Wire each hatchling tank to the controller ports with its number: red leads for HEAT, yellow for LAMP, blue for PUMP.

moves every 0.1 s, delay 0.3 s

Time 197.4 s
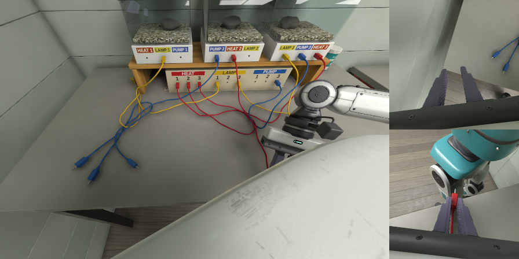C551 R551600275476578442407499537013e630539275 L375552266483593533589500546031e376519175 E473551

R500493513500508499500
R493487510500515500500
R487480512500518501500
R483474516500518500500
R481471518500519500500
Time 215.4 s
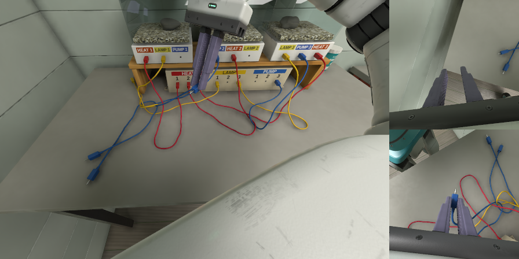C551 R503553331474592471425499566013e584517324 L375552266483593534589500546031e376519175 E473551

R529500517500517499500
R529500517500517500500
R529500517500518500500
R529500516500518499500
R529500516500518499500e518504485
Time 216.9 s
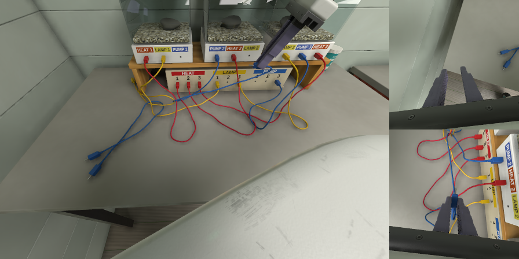C551 R550553358462592506516500599013e617527302 L375552266483593533589500546031e376519175 E473551

R529501517501518499500
R528503517500518499500
R528507517500518500500
R526512517500518500500
R523516517500518500500
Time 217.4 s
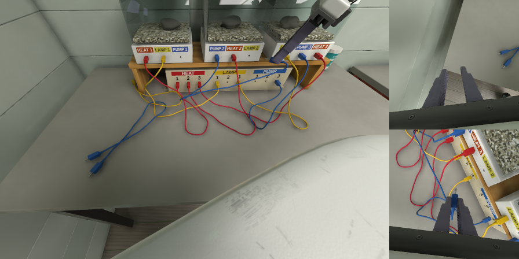C551 R568553368468592520552500585013e620529298 L375552266483593533589500546031e376519175 E473551

R519521516500518499500
R515525515501518499500
R511528513501518500500
R507530510500518500500
R503531509500518500500
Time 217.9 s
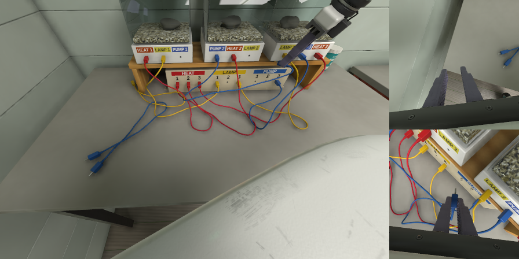C551 R581562377477593530578500562013e622531295 L375552266483593533589500546031e376519175 E473551

R501532508500518500500
R500533508500518500500
R500532507500518500500
R500526506500518500500
R499519504500517500500
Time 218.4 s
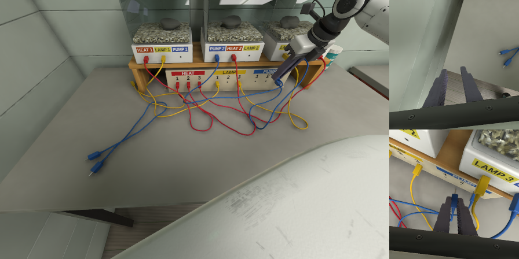C551 R584579383489593536595500531013e623533292 L375552266483593533589500546031e376519175 E473551

R499510502500510500500
R500503501
hold
hold
R499499503
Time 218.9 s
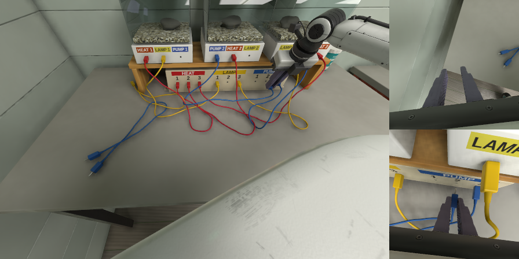C551 R584590385498593538600500505013e622533295 L375552266483593533589500546031e376519175 E473551

R498499506
R499500506
R500500506501500500500
R499500506
R499500507501500500500
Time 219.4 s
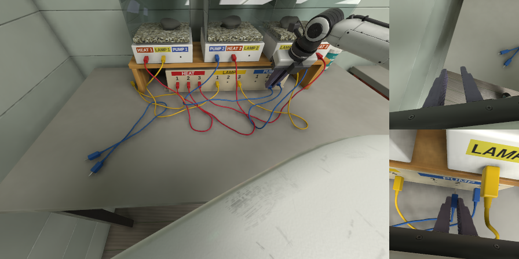C551 R583590387498593538600500505013e621533296 L375552266483593533589500546031e376519175 E473551

R500500508
R499501510501500500500
R499501508502500500500
hold
hold
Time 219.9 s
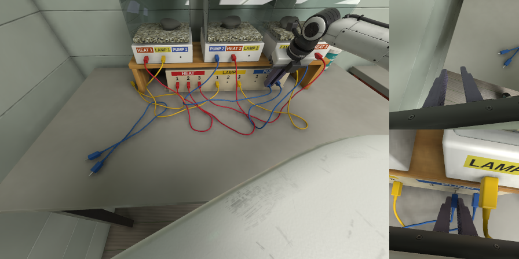C551 R583590390498592538600500505013e620533298 L375552266483593534589500546031e376519176 E473551

R499501510
R499502515502500500500
R499504517504500501500
R499504516505500501500
R500504517e498498502
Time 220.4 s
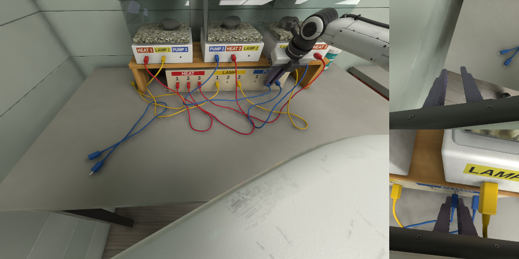C551 R583590392499592538600500505013e619533300 L375552266483593534589500546031e376519176 E473551

R500504516e498498501
R500503510503500500500e499499500
R500501504501500500500
R500500500500500500500
R500500497
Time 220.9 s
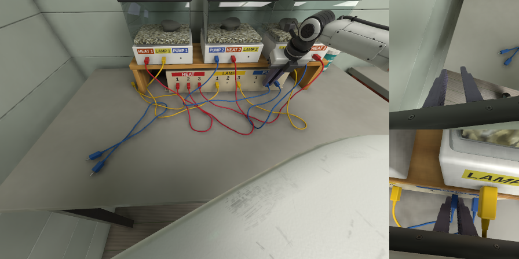C551 R583591394498592539600500504013e618533301 L375552266483592534589500546031e376520176 E473551

R500500496500500500500
hold
hold
R500500496499500500514
hold
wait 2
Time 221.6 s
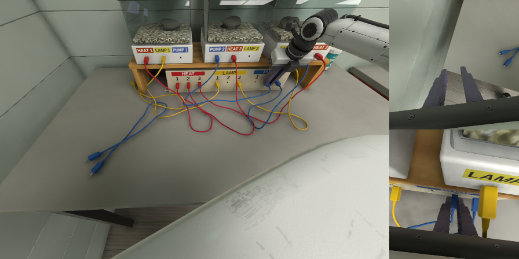C551 R583591392498592539600500504013e619533299 L375552266483593533589500546031e376519175 E473551

hold
hold
hold
R500499500
hold
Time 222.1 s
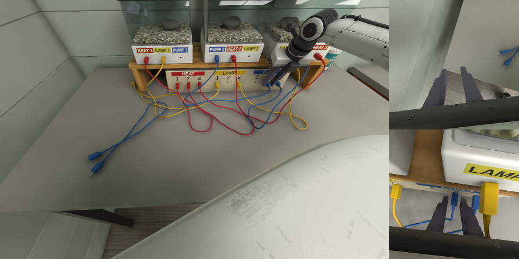C551 R583591391498592538600500504027e619533299 L375552266483593533589500546031e376519175 E473551

hold
R500493497500500500503
R500483494
R500471489500498500500
R500462485500497500500
R500456483500496500500
R498454481500494500500
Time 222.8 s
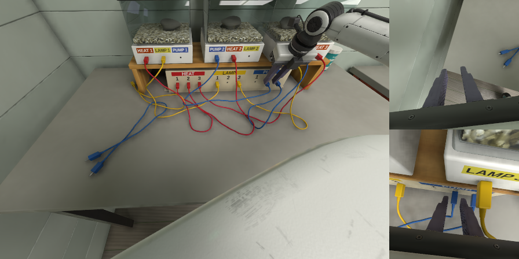C551 R583586389498592538600500505027e620533298 L375552266483593533589500546031e376519175 E473551

R490455478500492500500
R480460476500490500500
R469470476499488500500
R461479477499487500500
R456489478500485500500
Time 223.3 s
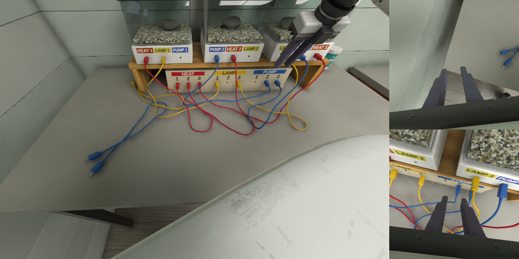C551 R581564380494592539599500514030e622531295 L375552266483593533589500546031e376519175 E473551

R453496479500483500500
R452499480500482501500e493492508 Le500501500
R452500480500482501500
R452500480500483501500
R452501480500483501500
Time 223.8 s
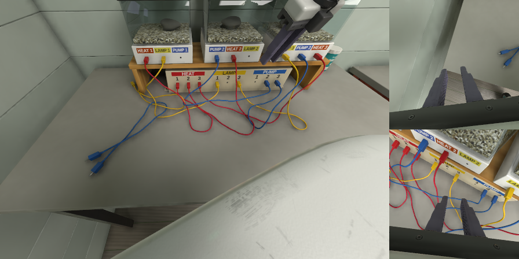C551 R557553366483592536590499544030e619529299 L375552266483593533589500546031e376519175 E473551

R452500480500482501500
R452500480500482501500
R452500480500483501500e482489516
R452500480501482501500e480489516
R452499481501482501500e477489517
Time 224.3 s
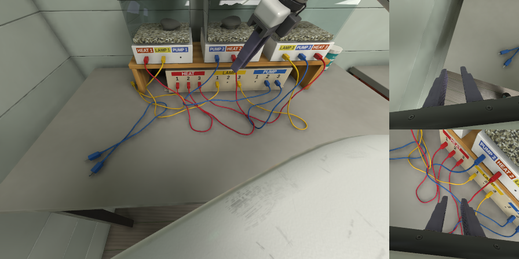C551 R530553355471591529570500571030e612524306 L375552266483593533589500546031e376519175 E473551

R452500481500483501500e474490518
R452500480500483501500e471491518
R452500480500482501500e469492517
R452500481500482501500e467493516
R452500480500483501500e465494515
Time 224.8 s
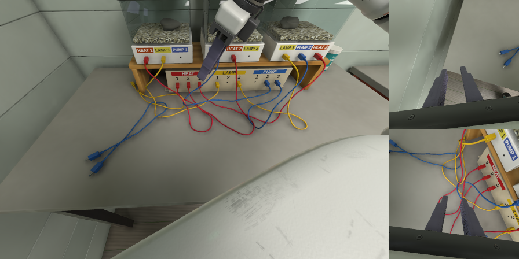C551 R506553345464591520546499589030e599518316 L375552266482593533589500546031e376519175 E473551

R452501480500483502500e462496514
R453502480500483502500e462498512
R453506481500483502500e460499510
R454511481500483501500
R456516481500483501500
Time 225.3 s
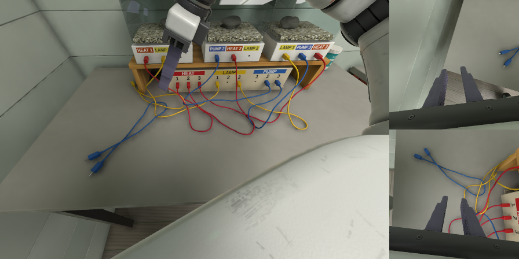C551 R479553334458591506514500599030e579514325 L375552266482593533589500546031e376519175 E473551

R457520481500482501500
R459524481500482502500
R461529482500483502500e463515501
R464532483500485501500e463514498
R465533483500487501500
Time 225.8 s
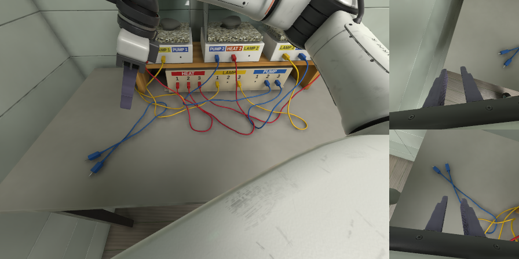C551 R452562322458590489476501597030e556517330 L375552266482593533589500546031e376519175 E473551

R465533483500488501500
R465533484501490501500
R467531485501492501500
R470528486500494501500
R478522489500496501500
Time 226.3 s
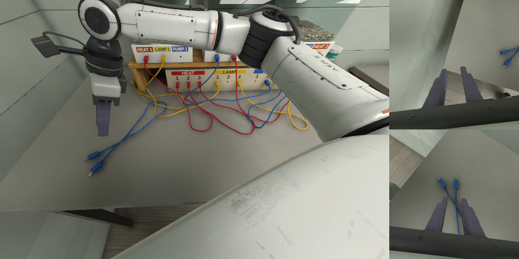C551 R433577313461589478452501588030e534526328 L375551266483593533589500546031e376519175 E473551

R486514493500498501500e485504493
R493506497
hold
R500501500500500500500
R500500501
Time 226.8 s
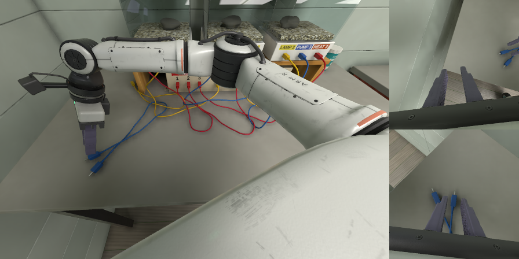C551 R419592306463589474443500582030e519534323 L375552266483593533589500546031e376519175 E473551

hold
R500500500
R500505500
R500510500501500499500
R500515499
R499517499
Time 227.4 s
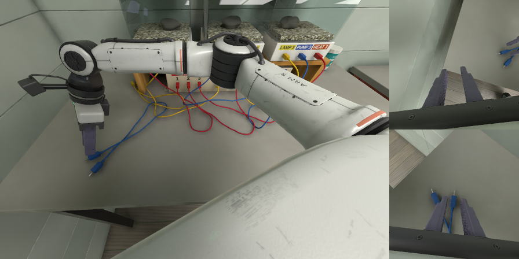C551 R419592306463589474443500582030e519534322 L375552266483593533589500546031e376519175 E473551

R499515499
R500512499
R500506500
hold
hold
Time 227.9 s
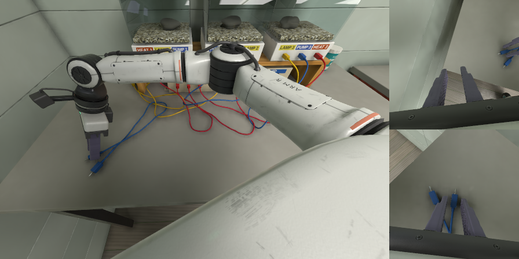C551 R418599305464590474443500582030e518538322 L375552266483593533589500546031e376519175 E473551

R500500500500500500470
hold
hold
hold
hold
hold
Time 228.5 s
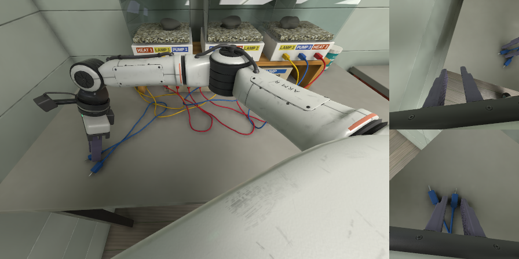C551 R418601305464590475443500582029e518539322 L375552266483593533589500546031e376519175 E473551

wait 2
R505495502
R511488505500502500500
R518479509500504500500
R524472512500505500500
R528467514500507500500e531479512
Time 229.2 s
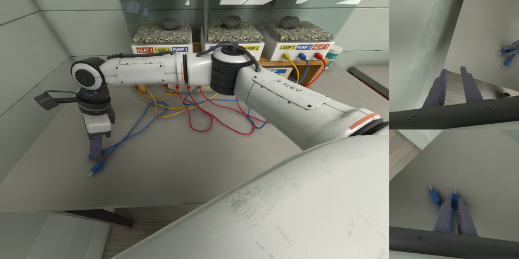C551 R420600306463590475443500582013e519538322 L375552266483593533589500546031e376519175 E473551

R531465515499509499500e532476510
R532464515499510499500
R531464515500512500500
R531464516500514500500
R532465516499515499500
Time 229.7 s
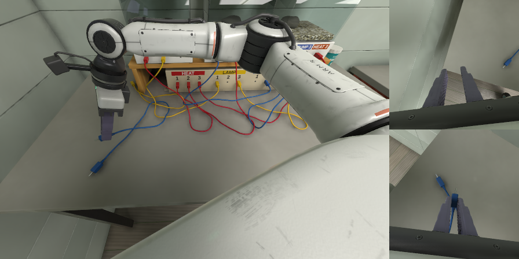C551 R433584312460590480453500589013e534528329 L375552266483593533589500546031e376519175 E473551

R533467516499515499500
R535469517500516500500e535481497
R538473519500516500500e538483495
R540478520500516500500
R541484521500517499500
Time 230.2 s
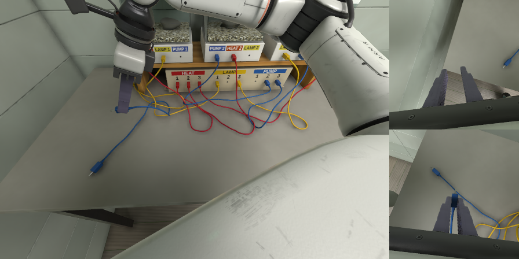C551 R453563322456589492482500598013e554519330 L375552266483593534589500545031e376519175 E473551

R543488521500517499500
R544493522500516500500
R545497523500516500500e538502487
R545500522499516499500
R545500522499517499500
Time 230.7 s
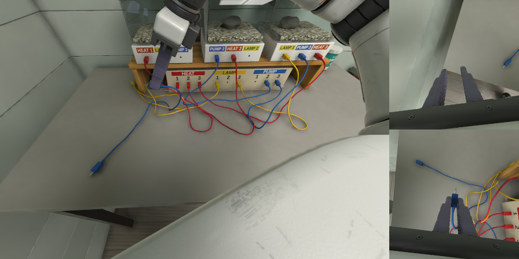C551 R476553334455589507515500599013e576514327 L375552266483593533589500545031e376519175 E473551

R545500522500517500500
R545500522500516500500
R545500522500516499500
R545500523500517499500e524506483
R545500523500517499500e522505483
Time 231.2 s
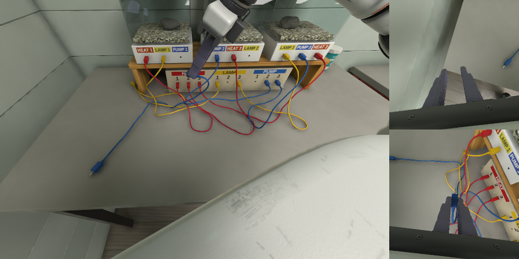C551 R498553345458589519542500591013e596518318 L375552266483593533589500545031e376519175 E473551

R545500523500517500500
R545500522500517500500
R545500522501516499500
R545500522500517499500
R545500522500517500500
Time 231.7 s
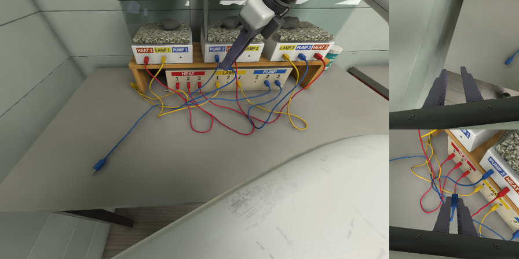C551 R526553359467589532571501570013e609522309 L375552266483593534589500546031e376519175 E473551

R545501523500517499500
R545502523500517499500
R543508522501516499500
R541515522501516500500
R534526520500515500500
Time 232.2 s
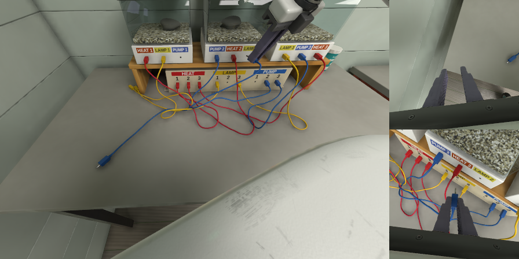C551 R551553371480589540590501544013e616527302 L375552266483593533589500546031e376519175 E473551

R526536517500513499500
R516544512501511499500
R508547508501509500500
R503545506501507500500
R500541504500506500500
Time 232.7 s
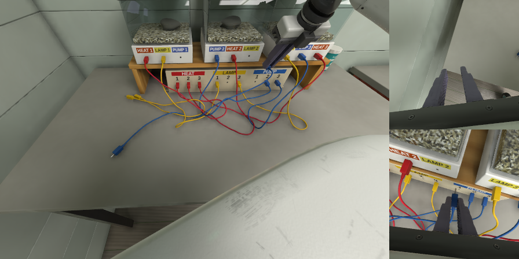C551 R570567382492589544599500517013e620531297 L375552266483593533589500546031e376519175 E473551

R499531503500504500500
R499520502500503500500
R499510500
hold
hold
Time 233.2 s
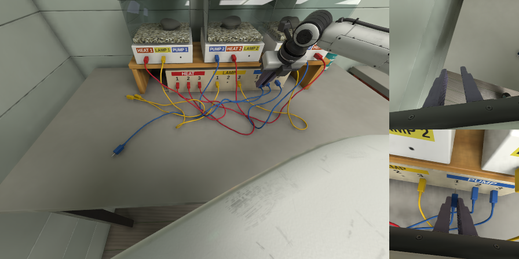C551 R571589385498589546600500506013e621533296 L375552266483593533589500546031e376519175 E473551

hold
R499500504
R499500507
R499500507
R499500506501500500500
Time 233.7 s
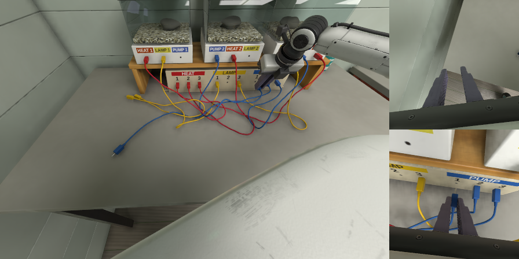C551 R571590385498589545600500504013e621533297 L375552266483593533589500546031e376519175 E473551

R499500506
R500500507501500500500
R499500509
R499500510502499501500
R499500508
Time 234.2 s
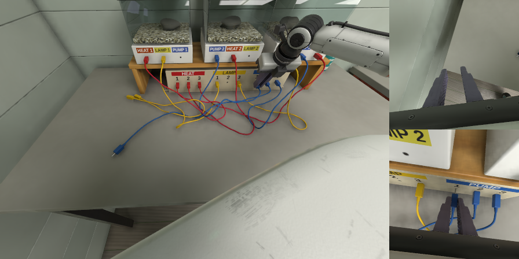C551 R571590389498589546600500504013e619533299 L375552266483593534589500546031e376519175 E473551

hold
hold
R499501511502500500500
R499502516503500500500
R499503518504500500500
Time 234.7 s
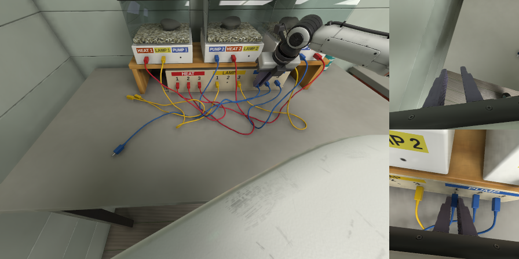C551 R571590390498589546600500505013e619533300 L375552266483593534589500546031e376519176 E473551

R499503519505500500500
R499503518
R499503517
R500502511503500501500
R500500504501500501500
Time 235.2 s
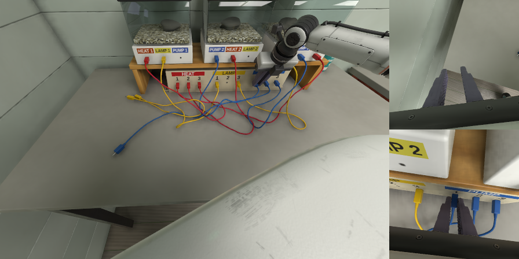C551 R571591393498589546600499504014e617533303 L375552266483592534589500546031e376520177 E473551

R500500500
R499499497500500500500
R499499496
hold
R500499496
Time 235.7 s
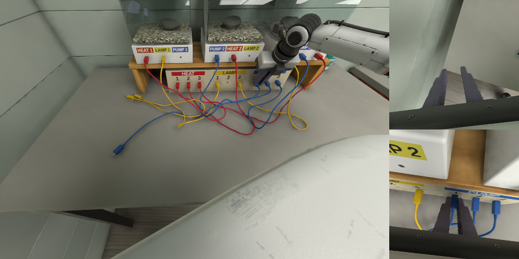C551 R571590392498589546600500504013e618533301 L375552266483593533589500546031e376519175 E473551

hold
R499499496500499500514
hold
R500499496499500500500
hold
hold
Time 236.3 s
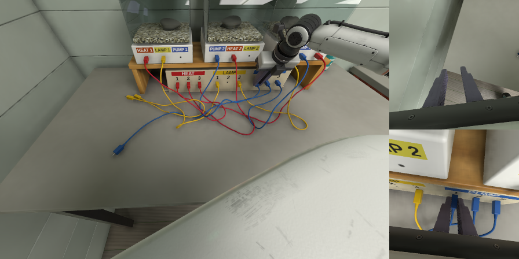C551 R571590391498588547600500504013e618533300 L375552266483593533589500546031e376519175 E473551

hold
R500500500
hold
hold
hold
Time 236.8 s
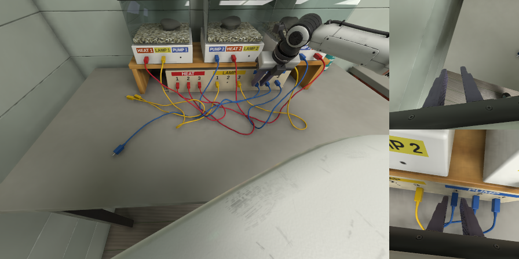C551 R571590391498589546600500504027e618533300 L375552266483593533589500546031e376519175 E473551

R500493499500500500503
R500483497500499500500
R500471495500492500500
R500463494500485500500
R499458492500483500500
R496456490500483500500
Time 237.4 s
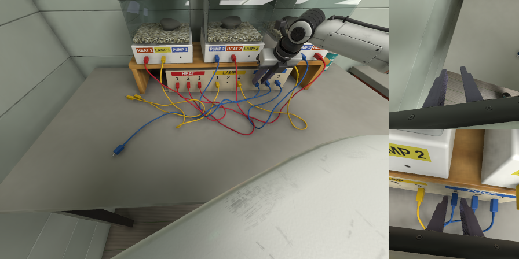C551 R571587390498589546600500505027e618533300 L375552266483593533589500546031e376519175 E473551

R490457487500483500500
R482461484500482500500
R473470481499482500500
R466479479499483500500
R462488478500483500500
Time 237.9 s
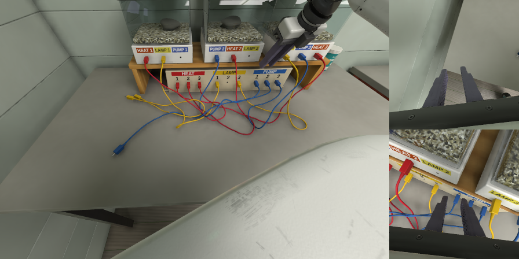C551 R568564385483589543593500536030e620531298 L375552266483593533589500546031e376519175 E473551

R460495478500483500500e494494506
R459499478500483500500
R458499478500482500500
R458500477500482500500
R459501478500483500500
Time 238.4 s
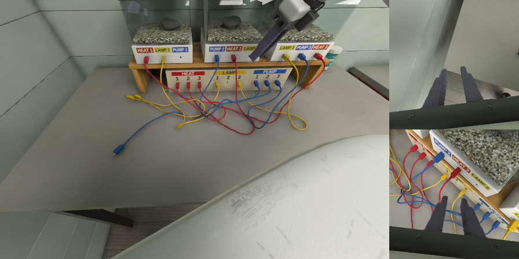C551 R550553373470589535576500565030e616528302 L375552266483593533589500546031e376519175 E473551

R459500478499483501500
R458500478499482501500
R458500478500482500500e482491515
R459500477500483500500
R459499477500483500500
